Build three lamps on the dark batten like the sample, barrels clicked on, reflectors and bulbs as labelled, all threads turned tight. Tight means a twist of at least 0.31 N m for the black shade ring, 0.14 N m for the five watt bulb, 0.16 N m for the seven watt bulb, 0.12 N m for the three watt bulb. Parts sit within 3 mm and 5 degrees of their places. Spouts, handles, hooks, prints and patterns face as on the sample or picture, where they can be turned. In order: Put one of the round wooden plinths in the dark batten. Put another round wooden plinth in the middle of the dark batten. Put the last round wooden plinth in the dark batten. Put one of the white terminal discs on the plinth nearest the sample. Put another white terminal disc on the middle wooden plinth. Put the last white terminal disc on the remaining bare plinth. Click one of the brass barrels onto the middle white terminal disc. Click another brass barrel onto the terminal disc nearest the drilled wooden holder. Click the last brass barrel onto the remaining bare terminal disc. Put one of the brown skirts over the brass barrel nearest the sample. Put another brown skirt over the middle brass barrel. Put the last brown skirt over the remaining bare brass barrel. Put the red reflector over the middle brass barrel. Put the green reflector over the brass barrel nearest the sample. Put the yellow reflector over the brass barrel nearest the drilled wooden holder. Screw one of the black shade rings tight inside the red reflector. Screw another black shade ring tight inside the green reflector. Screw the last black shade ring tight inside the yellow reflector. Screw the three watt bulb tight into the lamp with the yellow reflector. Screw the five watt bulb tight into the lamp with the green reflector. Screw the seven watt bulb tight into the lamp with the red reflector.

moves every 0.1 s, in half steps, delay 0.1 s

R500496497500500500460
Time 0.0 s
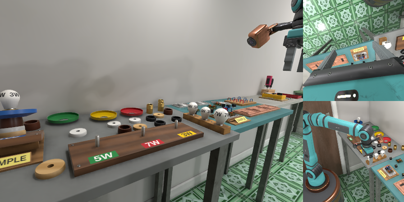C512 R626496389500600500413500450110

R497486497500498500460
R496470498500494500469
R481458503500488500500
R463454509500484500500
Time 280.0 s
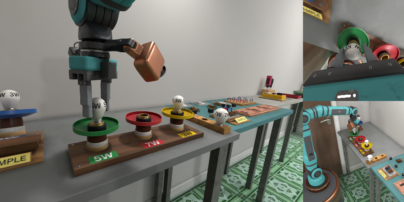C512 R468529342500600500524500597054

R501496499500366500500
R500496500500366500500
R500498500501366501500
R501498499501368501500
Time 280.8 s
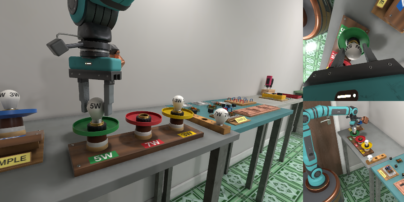C512 R468529342501600500400501508054

R501496499500366500500
R501496499500368500500
R501496499499368501500
R501498499499368501500
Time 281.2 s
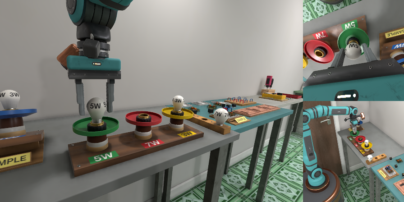C512 R468529342501600500426501433054

R501498499499366501500
R501498499500366500500
R501498499500368500500
R501498499500368500500
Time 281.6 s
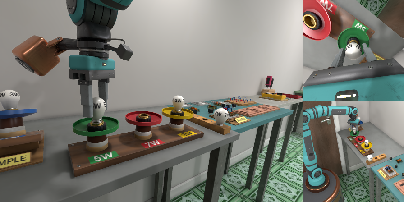C512 R468529342501600501498501400054

R501498499497368500500
R501496499499366499500
R501496499499366499500
R501496499500366500500
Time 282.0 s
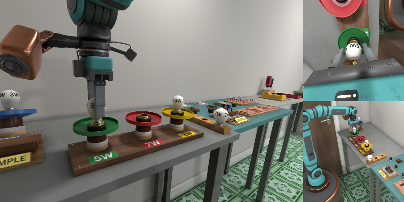C512 R468529342500600501571500430054

R501498499499368499500
R503498500499368499500
R503498500499368499500
R501498499500366500500
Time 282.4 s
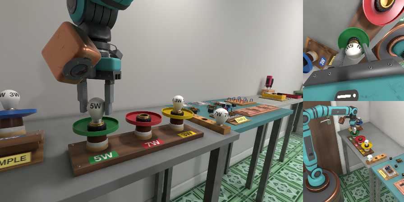C512 R468529342500600500600500503054

R501498499500382500500
R501498499500414500500
R501496499501450499485
hold
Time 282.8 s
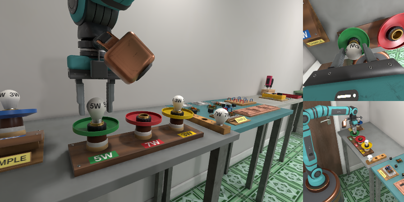C512 R468529342500600500581500558045

R501496499500494500500
hold
hold
hold
R500496497500546500500
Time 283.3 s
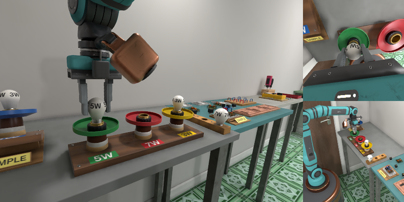C512 R468529342500600500580500561043

R500498497500590500500
R500498497500626500500
R500498497500632500500
R500498497500634500500
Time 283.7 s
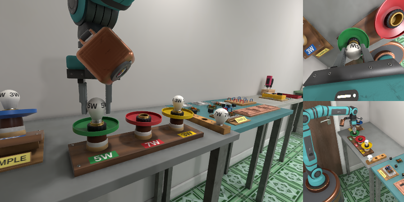C512 R468529342500600500600500503043

R500498497500634500500
R500498497500636500500
R500498497500636500500
R500498497501634501500
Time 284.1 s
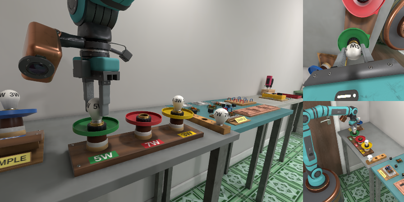C512 R468529342501600500570500429043

R499498499501634501500
R499498499501634501500
R499498499501636501500
R499496499501634501500
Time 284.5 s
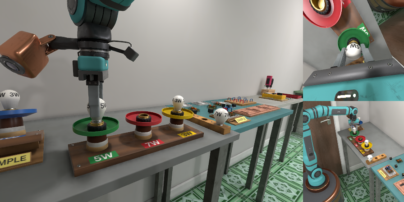C512 R468529342501600500497500400043

R499496499501634501500
R499496499501634501500
R499496499503636500500
R499496499503636500500
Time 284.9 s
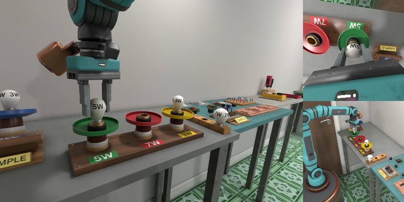C512 R468529342501600499425500434043

R500496500503634500500
R500496500503634500500
R500496500503634500500
R500496500503634500500
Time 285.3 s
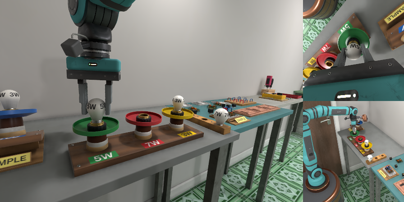C512 R468529342500600500400500509043

R500496500501634499500
R500496500500634500500
R500496500500636500500
R500496500500636500500
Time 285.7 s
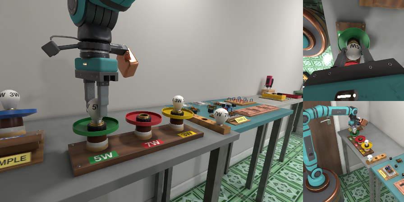C512 R468529342500600500438500579043

R501496499500636500500
R501496499500634500500
R501496499500634500500
R501496499500618500500
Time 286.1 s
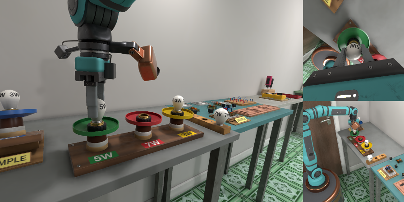C512 R468530342500600500516500599043

R501496499500586500500
R501496499500550500510
R501496499500522500500
hold
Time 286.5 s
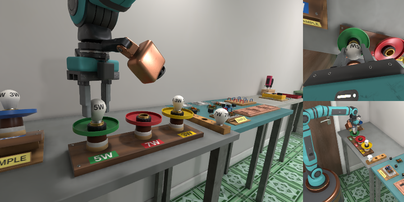C512 R468529342500600500553500585053

hold
hold
hold
R501498499500454500500
R501498499500408500500
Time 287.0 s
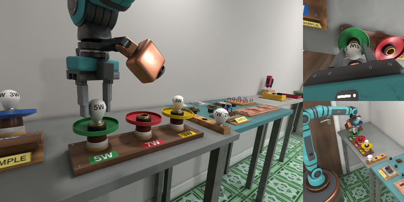C512 R468529342500600500550500587053

R501498499500374500500
R501498499500366500500
R501498499500366500500
R501498499500364500500
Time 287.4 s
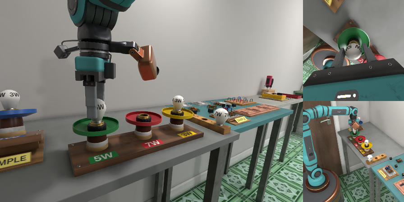C512 R468529342500600500474500596053

R501498499501366501500
R501498499501366501500
R501498499501366501500
R503498500500366500500
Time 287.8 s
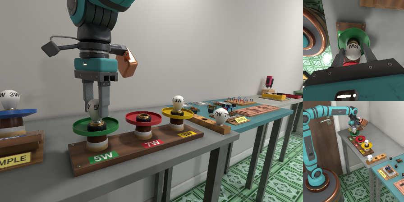C512 R468529342500600500417500555053

R503498500500366500500
R501498499500366500500
R501498499500366500500
R501498499500366500500
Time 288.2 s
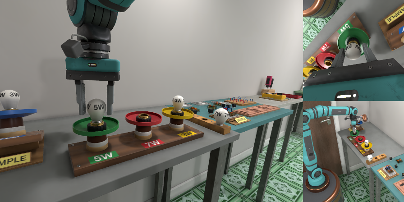C512 R468530342501600500406501467053

R501498499499366501500
R501498499499364501500
R501498499499364501500
R501498499500366500500
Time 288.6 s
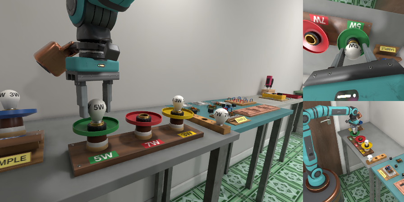C512 R468530342501600500461501408053

R501498499500366500500
R501496499500366500500
R503496500499366499500
R503498500499366499500
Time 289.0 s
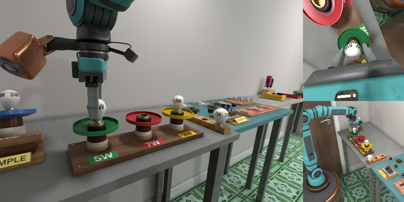C512 R468530342500600501531501405053

R503498500499366499500
R501498499499366499500
R501498499499368499500
R501498499499392499500
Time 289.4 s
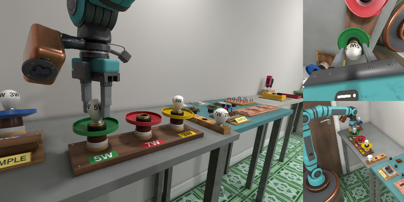C512 R468530342500600501594500467053

R501498499499426499485
R501498499500464500500
R501498499500486500500
hold
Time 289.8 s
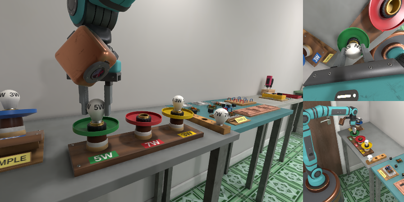C512 R468530342500600500600500501044

hold
hold
R500498500500546500500
R500498500501592501500
R500498500501630501500
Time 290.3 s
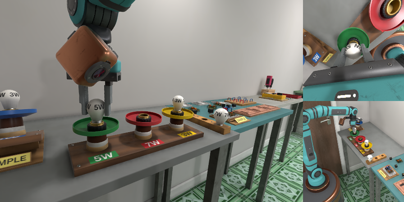C512 R468530342501600500599499488043

R500498500501636501500
R500498500501638501500
R500498500501636501500
R501498499501636501500
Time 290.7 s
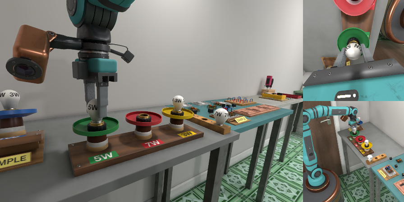C512 R468530342501600500558499419043

R501498499501636501500
R501498499501636501500
R501498499501636501500
R501498499503636500500
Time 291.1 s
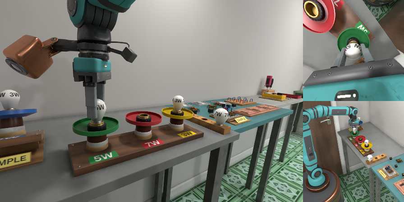C512 R468530342501600499479500402043

R501498499503636500500
R501498499503636500500
R501498499503636500500
R501498499503636500500
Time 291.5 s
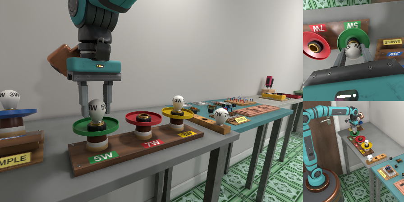C512 R468530342500600500414500449044

R501498499501636499500
R501498499501634499500
R500498497501634499500
R500498497501636499500
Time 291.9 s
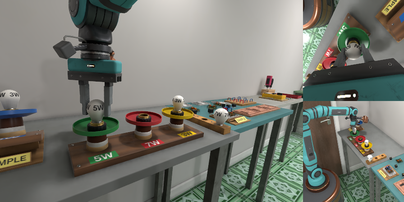C512 R468530342500600500402500519043

R500498497500634500500
R500498497500620500500
R500498497500600500500
R500498497500578500500
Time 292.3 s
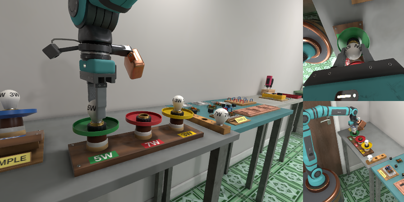C512 R468530342500600501452500588043

R500498497500562500500
R499498499500550500500
R501498499500546500500
R504498499500532500500
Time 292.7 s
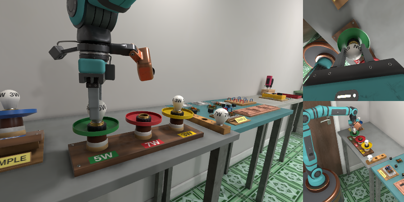C512 R467530342500600501485499599044

R504498499
hold
hold
R504498499500504500515
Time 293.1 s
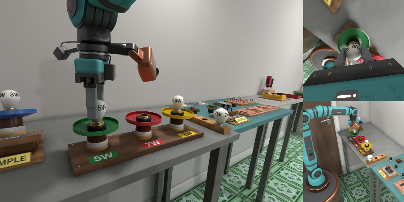C512 R467530342500600501494499600043

hold
hold
hold
hold
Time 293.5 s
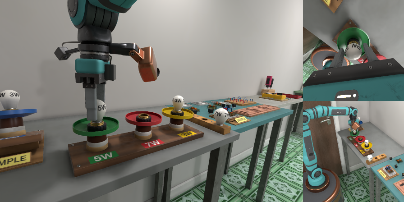C512 R468530342500600501496499600058

hold
R501488499
R501470499
R501442499499496501500
R503412500499486501500
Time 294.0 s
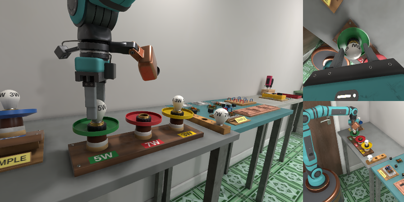C512 R468528342500600501496499600058

R519400507497470500507
R542408516499454499500
R572438529500442500500
R597472542500432500500
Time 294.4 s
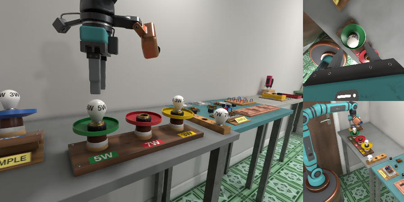C512 R472512344500600500476501597065

R615498550500428500500
R623510553500424500500
R623514553501424501500
R623514553501424501500
